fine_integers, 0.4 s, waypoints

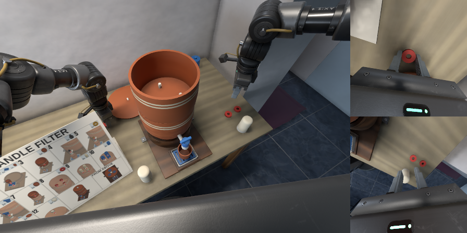R 540 -311 192, 0 0 -100, 91 -41 0, 30. L 574 264 17, -8 11 -99, 82 57 0, 35. Base. Head -7 57. Camera 119 -9 717, 54 -7 -84, -13 -99 0
53974,-31076,19225,26403,16997,-5,3037,57402,26425,1668,-13997,-26801,-899,3482,0,0,0,-1308,10000

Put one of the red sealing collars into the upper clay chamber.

53966,-31078,19232,26403,16997,-3,3037,57488,26405,16233,-13365,-27076,-858,3240,1,0,-3,-1303,10000
